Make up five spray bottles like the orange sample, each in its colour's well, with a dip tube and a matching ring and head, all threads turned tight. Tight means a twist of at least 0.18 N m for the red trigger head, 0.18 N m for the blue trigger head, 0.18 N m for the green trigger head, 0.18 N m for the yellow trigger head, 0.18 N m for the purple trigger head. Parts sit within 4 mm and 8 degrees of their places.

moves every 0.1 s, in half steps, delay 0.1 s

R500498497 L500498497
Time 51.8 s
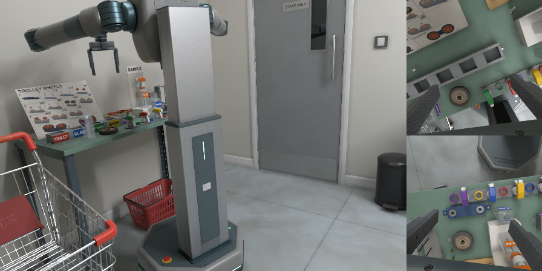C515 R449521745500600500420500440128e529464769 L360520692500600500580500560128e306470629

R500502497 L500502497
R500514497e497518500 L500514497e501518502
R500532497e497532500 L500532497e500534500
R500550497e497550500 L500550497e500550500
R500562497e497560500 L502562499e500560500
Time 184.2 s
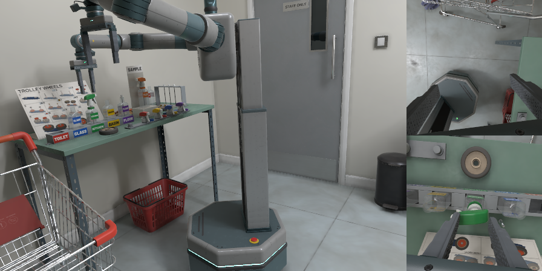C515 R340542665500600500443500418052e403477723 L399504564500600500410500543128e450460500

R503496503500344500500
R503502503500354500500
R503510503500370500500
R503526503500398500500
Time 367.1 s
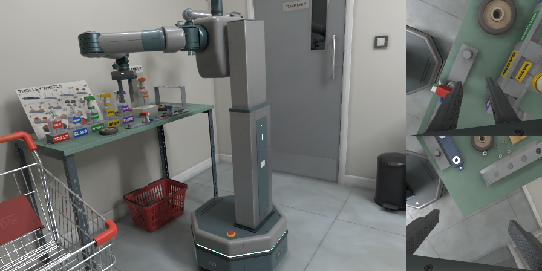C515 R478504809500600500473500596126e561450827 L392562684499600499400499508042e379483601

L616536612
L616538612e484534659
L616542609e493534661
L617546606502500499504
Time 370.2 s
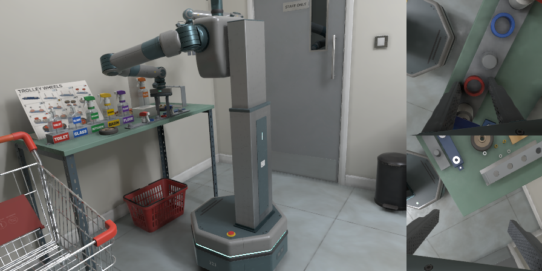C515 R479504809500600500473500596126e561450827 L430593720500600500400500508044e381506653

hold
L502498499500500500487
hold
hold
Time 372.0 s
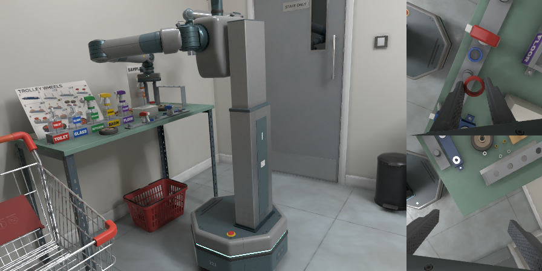C515 R479504809500600500473500596126e561450827 L415567706500600501400500508036e376489634

L386460384e515474339
L386464381e523478343
L386466381e532482351
L385468380e540482363
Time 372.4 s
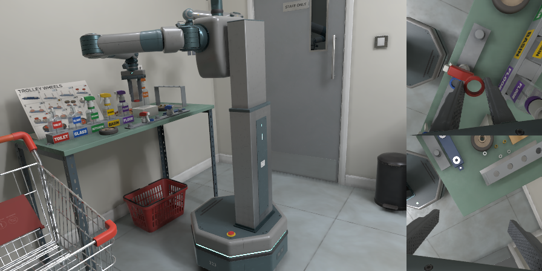C515 R479504809500600500473500596126e561450827 L394560685500600500400500508036e379483602

L385470380e541488377
L386470381e544490391
L385468383e545488400
L383470384
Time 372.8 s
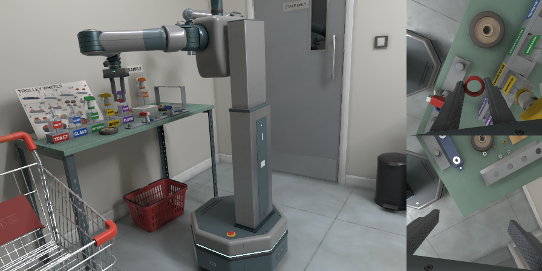C515 R478504808500600500473500596126e561450827 L375555667500600500400500508036e386481582

L380468387
L378470391
L375472393
L370474397
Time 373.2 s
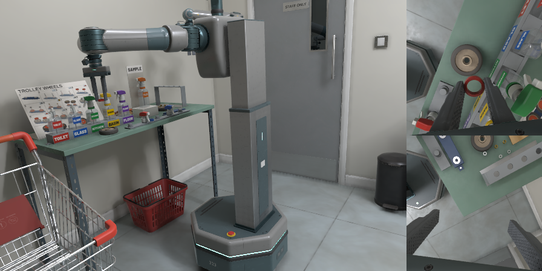C515 R478504808500600500473500596126e561450827 L358551651501600500400500508036e391480573

L367474402
L364476408
L359480414e481490531
L357484421
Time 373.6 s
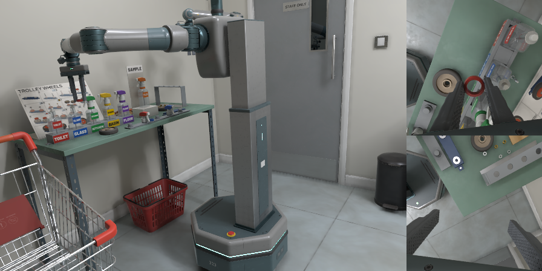C515 R478504808500600500473500596126e561450827 L333547634501600501400501508036e392480571

L360494432
L372502445
L403514461
L437518477
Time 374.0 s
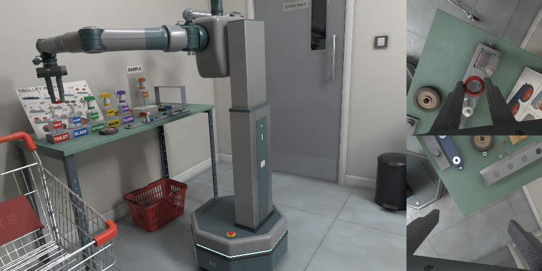C515 R478504808500600500473500596126e561450827 L312548624501600501400501508036e387479581

L468516490
L487508497
hold
hold
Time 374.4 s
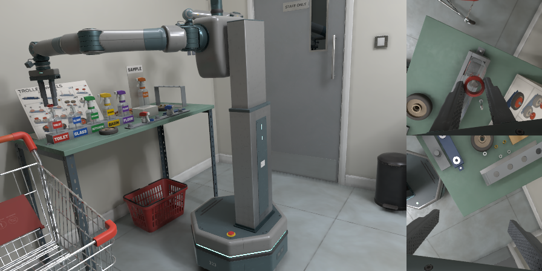C515 R478504808500600500473500596126e561450827 L308550622500600500400500508036e385480584

hold
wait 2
L504496502
L505496503
hold
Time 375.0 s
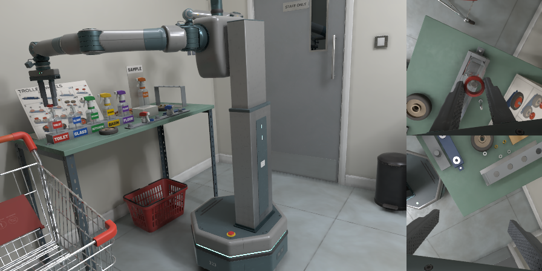C515 R478504808500600500473500596126e561450827 L308550622500600500400500508036e385480584

hold
hold
L504508502
L504518502
L504526502
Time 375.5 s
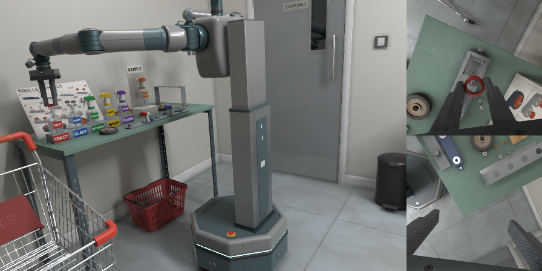C515 R478504808500600500473500596126e561450827 L308550623500600500400500508036e385480584

L503526500
L503526500
L503526500
L503530500
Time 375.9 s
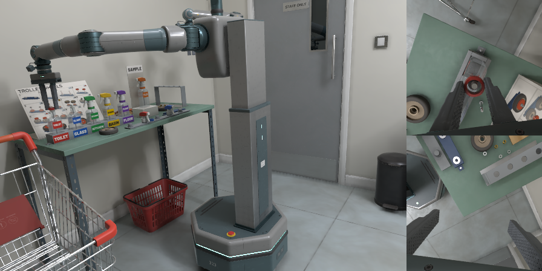C515 R478504808500600500473500596126e561450827 L308555623500600500400500508036e385483585

L503536500
L503536500
L503530500
L503518500
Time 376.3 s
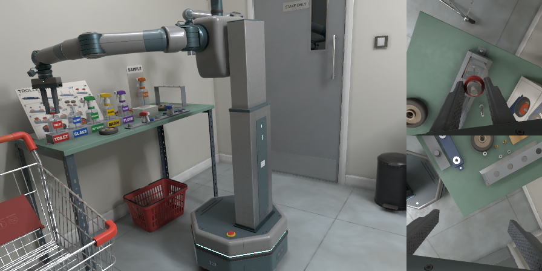C515 R478504808500600500473500596126e561450827 L308560623500600500400500508036e385484585

hold
hold
hold
L502498499500500500512
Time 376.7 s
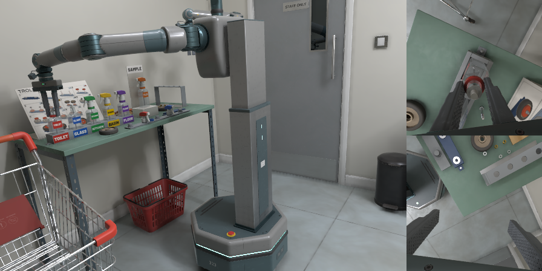C515 R478504808500600500473500596126e561450827 L308563623500600500400500508036e385485585

hold
hold
hold
L503488500
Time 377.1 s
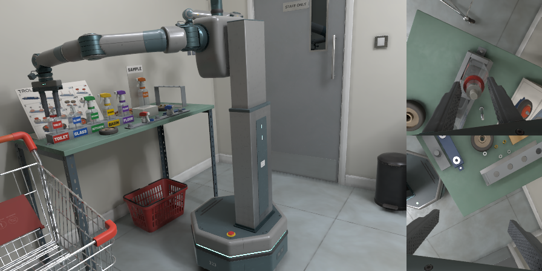C515 R478504808500600500473500596126e561450827 L308563623500600500400500508048e385485585

L503476500
L503452500
L506424501
L518408509500498500500
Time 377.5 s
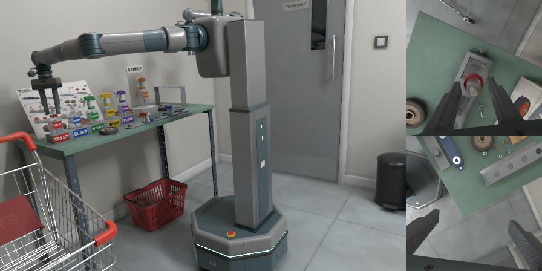C515 R478504808500600500473500596126e561450827 L308559623500600500400500508048e385484585

L536406522500492500500e508462485
L566424542500482500500
L597448560500472500500
L619470578500466500500
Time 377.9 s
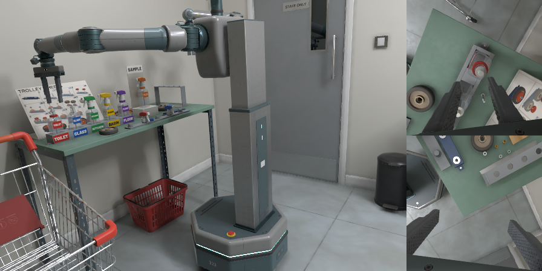C515 R478504808500600500473500596126e561450827 L314545627499600500400499502048e386479582

L633490585502462499500
L637504589502460499500
L639514590500460497500e503500495
L638520591500460497500
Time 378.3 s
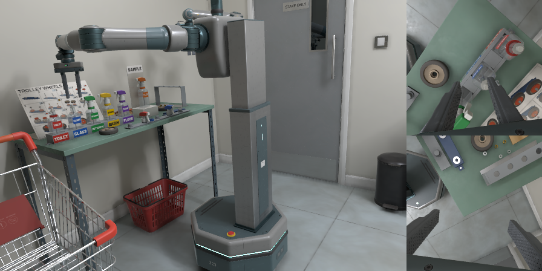C515 R478504808500600500473500596126e561450827 L334544640499600500402499482048e390478575

L638524591500460497500
L639530590502460499500
L639532590502462499500
L638534588503462497500e477506545
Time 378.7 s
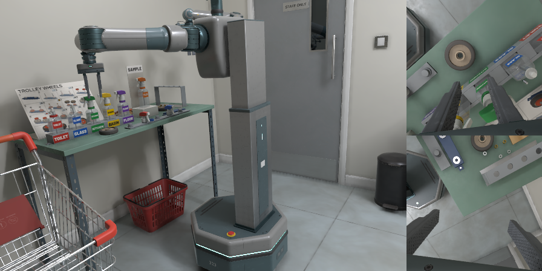C515 R478504808500600500473500596126e561450827 L358548656499600499409498458048e389479577

L637538589503462497500e472506557
L637542589502460496500e468508565
L635544588502460499500
L634546586502462499500
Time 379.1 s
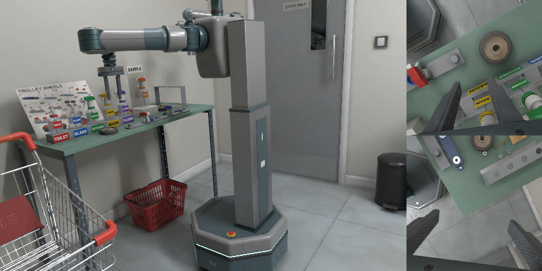C515 R478504808500600500473500596126e561450827 L379555671499600500420499440048e384480586

L631550586502462499500
L625558578500466497500
L610564570500468497500
L586564553502476499497
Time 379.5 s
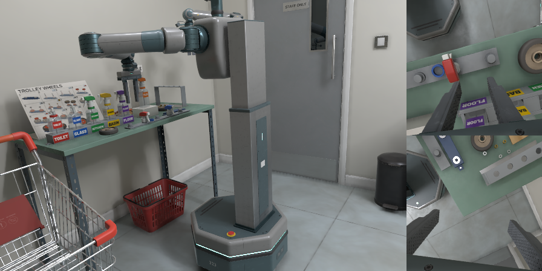C515 R479504809500600500473500596126e561451827 L399564684499600499434499425048e379485603

L558556535502484499497
L532540517e494522531
L515522506502496499500
hold
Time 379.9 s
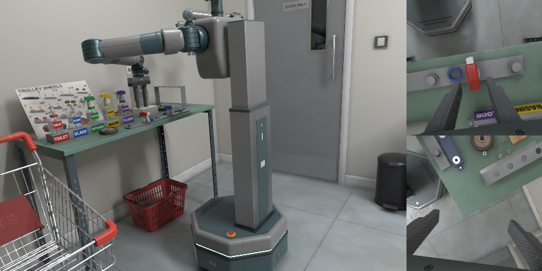C515 R478504809500600500473500596126e561450827 L406571689500600500439500421045e377489610

hold
hold
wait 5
L499498496
hold
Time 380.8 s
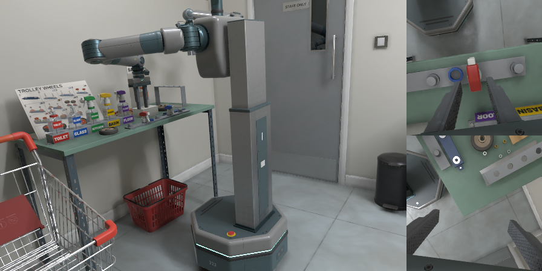C515 R479504809500600500473500596126e561450827 L406572689500600500439500421045e377490610

hold
hold
hold
L502514499
L503528500500500500493
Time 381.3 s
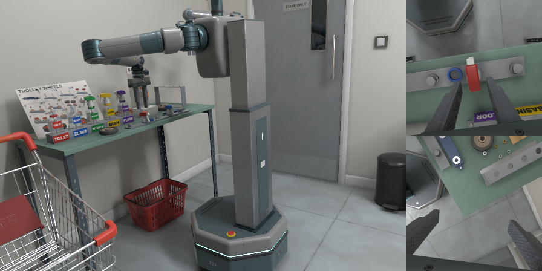C515 R479504809500600500473500596126e561450827 L406572688500600500439500421045e377490610

L503546500
L503552500
L503546500
L502534499
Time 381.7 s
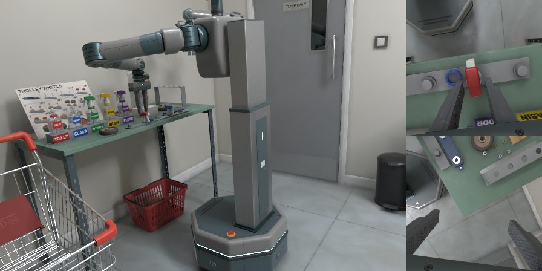C515 R478504809500600500473500596126e561450827 L406580689500600500439500421038e378494611

L502520499
L502510499501500502462
L502502499
hold
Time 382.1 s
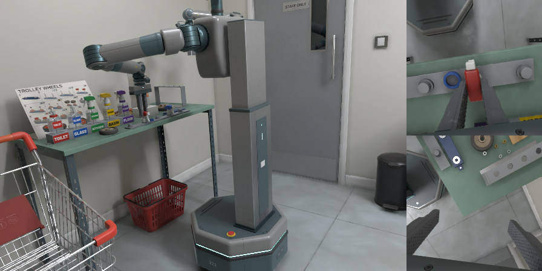C515 R479504809500600500473500596126e561450827 L406583689500600500439500421023e378496611

hold
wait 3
L502484499
L499466496
L493434485500504500500e499458480
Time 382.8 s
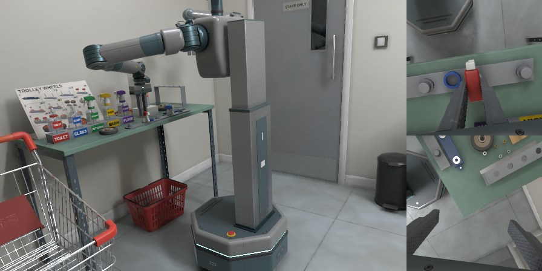C515 R478504809500600500473500596126e561450827 L406582689500600500439500421023e378496611

L483410467500510500500e504444458
L462396438500522500500e515434420
L440398412500532500500e527438389
L420408395499540498500e541450370
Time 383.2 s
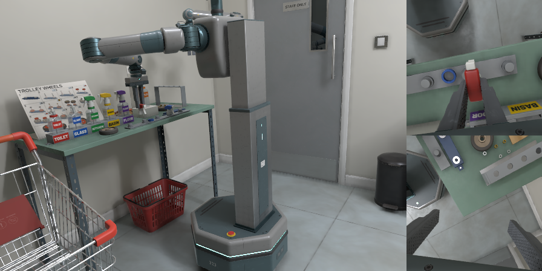C515 R479504809500600500473500596126e561450827 L401566681499600501432500427023e380486599

L405418389499544498500e549460368
L391428390498546501500e550472385
L382436395498548501500e549482399
L373442403498548501500e543486420
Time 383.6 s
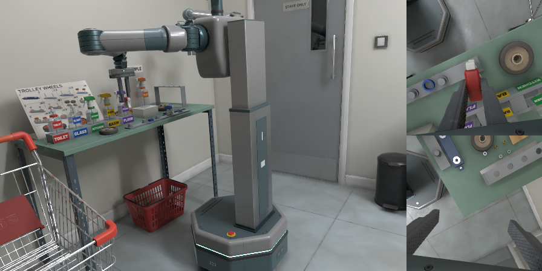C515 R479504808500600500473500596126e561450827 L387555666500600501418500443023e386481583

L368446410498550501500e534492441
L362450415498550501500e523490462
L358452420498550501500
L354454424500550503500
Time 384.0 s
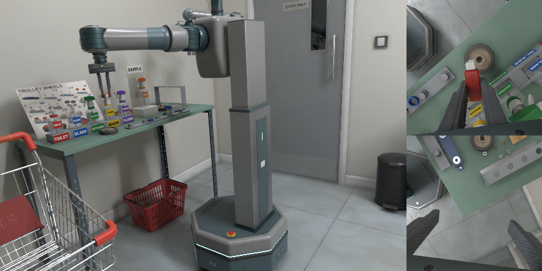C515 R478504808500600500473500596126e561450827 L362546650501600500404501470023e393479570

L353458427500550503500
L350460429500552503500
L350464429500552503500
L349468428500552503500e473486546
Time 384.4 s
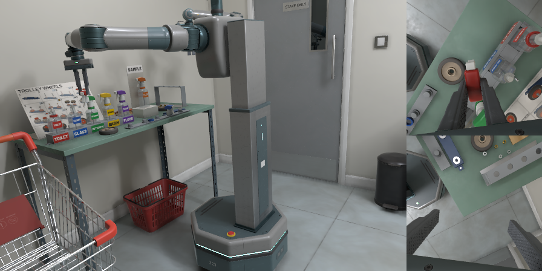C515 R478504808500600500473500596126e561450827 L338540638501600501400501498023e392478572

L352474425498552504500e466482559
L363488426498548504500
L379502432498544504500
L413516448498532504500
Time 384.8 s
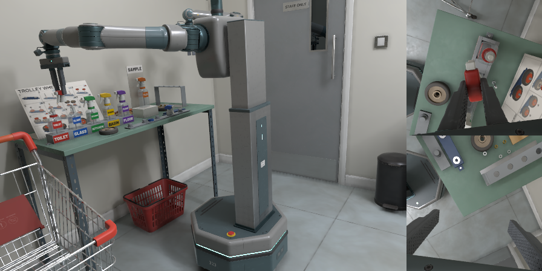C515 R478504808500600500473500596126e561450827 L315537626501600501403501524023e387476580

L445526468497520503500
L474522485497510503500
hold
hold
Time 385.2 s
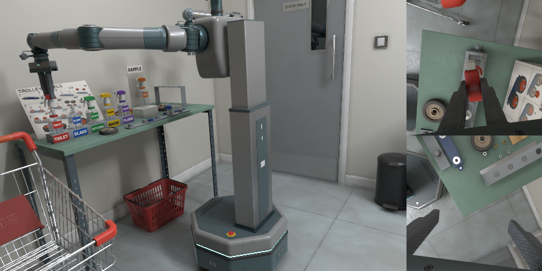C515 R478504808500600500473500596126e561450827 L308541622501600500405500533023e385477584

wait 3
L503498500
L504498502
hold
hold
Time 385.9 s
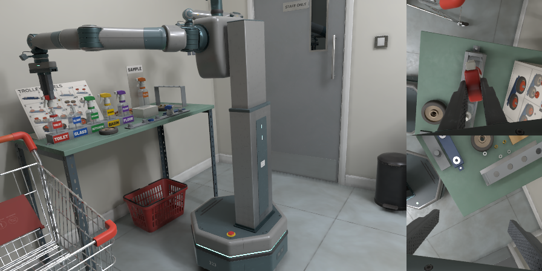C515 R478504808500600500473500596126e561450827 L308541622500600500406500533023e385477585

hold
L503508500
L503520500
L503528500
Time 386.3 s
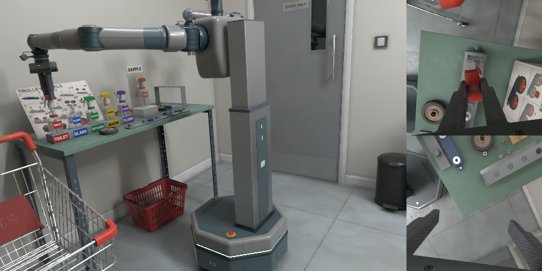C515 R478504808500600500473500596126e561450827 L308542623500600500406500533023e385477585

L503526500
L503522500
L503518500
L504516499
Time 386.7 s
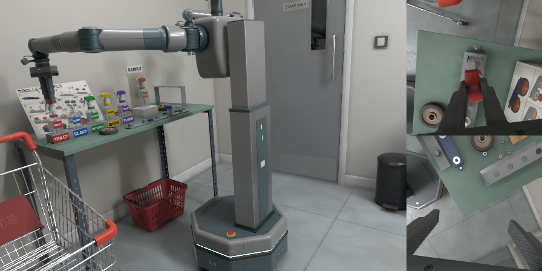C515 R478504808500600500473500596126e561450827 L308546623500600500406500533023e385479585

L504514499
hold
hold
hold
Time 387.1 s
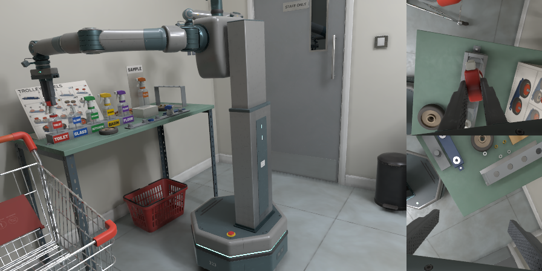C515 R478504808500600500473500596126e561450827 L308549622500600500406500533023e385480584

hold
hold
hold
L503500500500524500500
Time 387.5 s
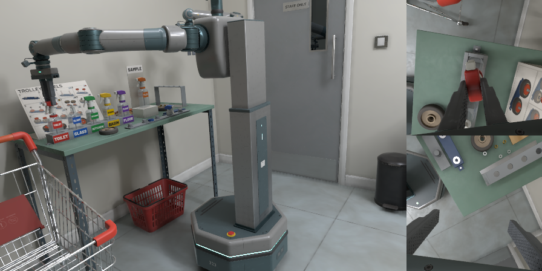C515 R478504808500600500473500596126e561450827 L308549622500600500406500533023e385480584

L503500500500552500500
L503500500500586500500
L503500500500612500500
L503500500500630500500
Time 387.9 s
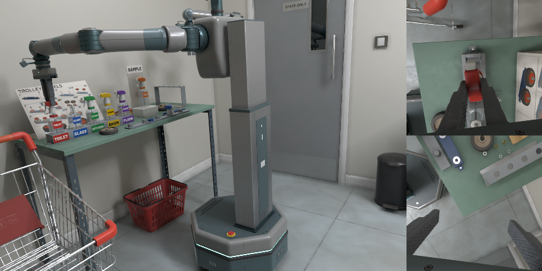C515 R478504808500600500473500596126e561450827 L308549622500600500419500559023e385480584

L503500500500638500500
L503500500500640500500e498496507
L503500500500638500500
L503500500500622500500
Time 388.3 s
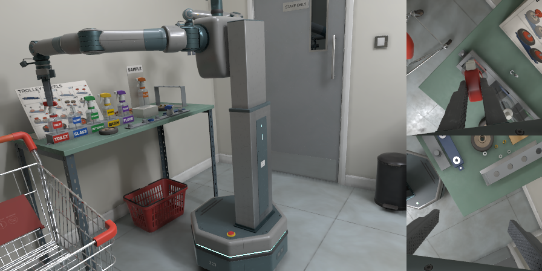C515 R478504808500600500473500596126e561450827 L308549623500600500490500600023e385480584

L503500500500598500500
L503500500500564500500
hold
hold
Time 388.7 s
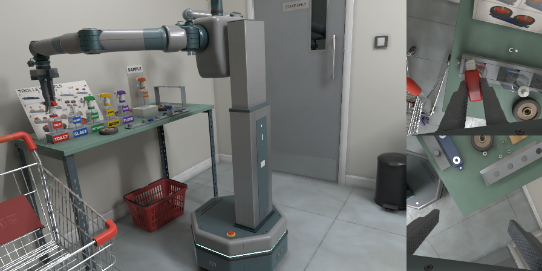C515 R478504808500600500473500596126e561450827 L308549623500600500533500594023e385480584

hold
hold
hold
L503500500500500500529
hold
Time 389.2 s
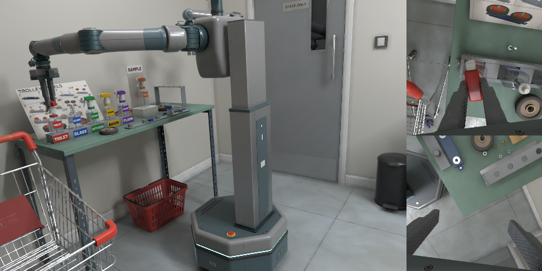C515 R478504808500600500473500596126e561450827 L308549623500600500535500594023e385480584

hold
hold
L504484499501496502500
L504464499501488502500
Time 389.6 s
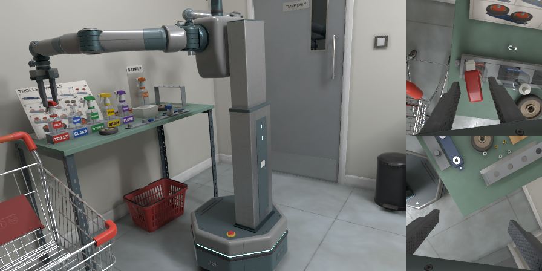C515 R478504808500600500473500596126e561450827 L308549623500600500535500594052e385480584

L504450499500468500500
L503452500500442500500
L503464500500410500500
L503480500500382500500
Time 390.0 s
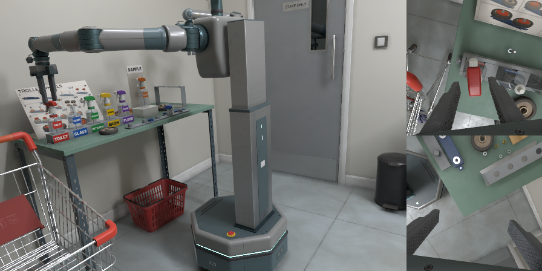C515 R478504808500600500473500596126e561450827 L308543623500600500516500599052e385478584

L503490500500362500500
L503496500500350500500e496498508
L503498500500346500500
L503498500500344500500
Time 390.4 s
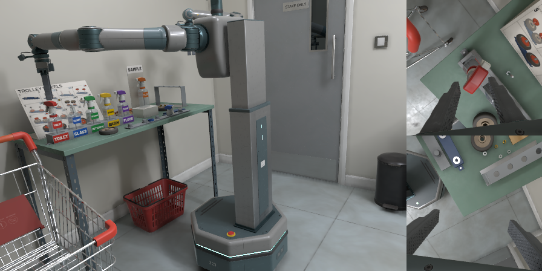C515 R478504808500600500473500596126e561449827 L308541623500600500444500583052e385477585

L503498500501344502500
L503496500501344502500e499496506
L503496500501344502500
L503496500501344502500
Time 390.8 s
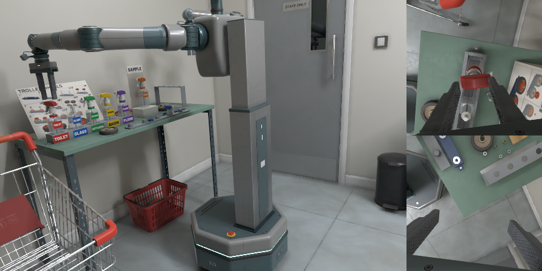C515 R478504808500600500473500596126e561450827 L308542623500600500401500512052e385477584

L503494500502344499500
L504496499502344499500
L504498499500344500500
L503498500500344500500
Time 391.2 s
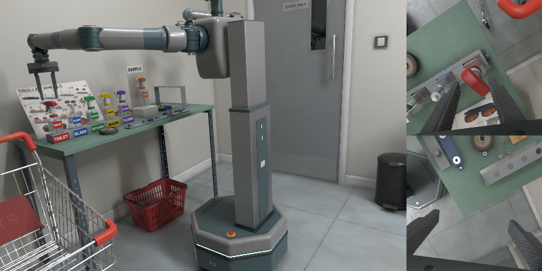C515 R478504808500600500473500596126e561450827 L308541623500600500427500432052e385477585

L503498500500344500500e498492507
L503498500500344500500
L503496500500344500500
L503496500500344500500
